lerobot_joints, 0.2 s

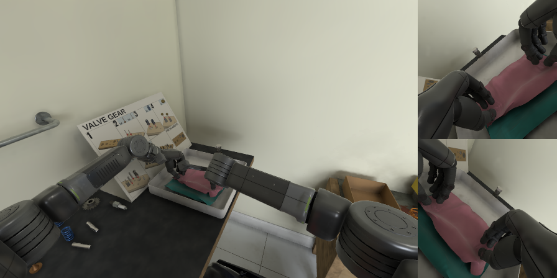R joints 90 1 -87 62 39 -63 75, 681 84 36, 18 12 -98, 98 -2 18, 6, tips 15 36 124, 21 57 126, 4 57 126, -13 58 122, -27 60 109. L joints 83 34 -66 54 91 -50 -19, 720 219 36, 8 -19 -98, -84 51 -17, 6, tips 15 -36 124, 21 -57 125, 4 -57 125, -13 -58 121, -28 -61 109. Torso joints 193. Base. Head 9 20. Camera 165 16 503, 87 14 -48, 15 -99 -2
{"right_j1.pos": 90.4, "right_j2.pos": 1.2, "right_j3.pos": -87.5, "right_j4.pos": 62.3, "right_j5.pos": 39.3, "right_j6.pos": -62.9, "right_j7.pos": 75.1, "right_grip.pos": 6, "right_thumb_x.pos": 15.2, "right_thumb_y.pos": 36.0, "right_thumb_z.pos": 124.3, "right_index_x.pos": 20.7, "right_index_y.pos": 57.1, "right_index_z.pos": 125.7, "right_middle_x.pos": 3.8, "right_middle_y.pos": 57.4, "right_middle_z.pos": 125.5, "right_ring_x.pos": -12.6, "right_ring_y.pos": 58.1, "right_ring_z.pos": 121.9, "right_little_x.pos": -27.5, "right_little_y.pos": 60.3, "right_little_z.pos": 109.4, "left_j1.pos": 82.7, "left_j2.pos": 33.9, "left_j3.pos": -66.3, "left_j4.pos": 54.2, "left_j5.pos": 91.3, "left_j6.pos": -50.3, "left_j7.pos": -19.5, "left_grip.pos": 6, "left_thumb_x.pos": 15.0, "left_thumb_y.pos": -36.3, "left_thumb_z.pos": 124.2, "left_index_x.pos": 20.9, "left_index_y.pos": -57.4, "left_index_z.pos": 125.2, "left_middle_x.pos": 3.8, "left_middle_y.pos": -57.3, "left_middle_z.pos": 124.9, "left_ring_x.pos": -12.9, "left_ring_y.pos": -58.3, "left_ring_z.pos": 121.2, "left_little_x.pos": -28.0, "left_little_y.pos": -60.5, "left_little_z.pos": 109.4, "t1.pos": 193.1, "forward.pos": 0.0, "left.pos": 0.0, "turn_left.pos": 0.0, "pan.pos": 8.5, "tilt.pos": 20.1}

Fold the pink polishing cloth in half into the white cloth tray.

{"right_j1.pos": 90.0, "right_j2.pos": 1.6, "right_j3.pos": -87.6, "right_j4.pos": 64.0, "right_j5.pos": 38.6, "right_j6.pos": -63.8, "right_j7.pos": 76.3, "right_grip.pos": 7, "right_thumb_x.pos": 15.3, "right_thumb_y.pos": 35.7, "right_thumb_z.pos": 124.4, "right_index_x.pos": 20.6, "right_index_y.pos": 57.1, "right_index_z.pos": 125.7, "right_middle_x.pos": 3.8, "right_middle_y.pos": 57.3, "right_middle_z.pos": 125.5, "right_ring_x.pos": -12.6, "right_ring_y.pos": 58.0, "right_ring_z.pos": 122.0, "right_little_x.pos": -27.1, "right_little_y.pos": 61.1, "right_little_z.pos": 109.4, "left_j1.pos": 81.9, "left_j2.pos": 35.0, "left_j3.pos": -66.4, "left_j4.pos": 56.0, "left_j5.pos": 91.0, "left_j6.pos": -49.9, "left_j7.pos": -18.7, "left_grip.pos": 7, "left_thumb_x.pos": 15.5, "left_thumb_y.pos": -36.5, "left_thumb_z.pos": 124.6, "left_index_x.pos": 20.9, "left_index_y.pos": -57.5, "left_index_z.pos": 125.2, "left_middle_x.pos": 3.8, "left_middle_y.pos": -57.5, "left_middle_z.pos": 124.9, "left_ring_x.pos": -12.9, "left_ring_y.pos": -58.1, "left_ring_z.pos": 121.1, "left_little_x.pos": -27.9, "left_little_y.pos": -60.5, "left_little_z.pos": 109.5, "t1.pos": 193.1, "forward.pos": 0.1, "left.pos": 0.1, "turn_left.pos": 0.0, "pan.pos": 8.5, "tilt.pos": 20.1}
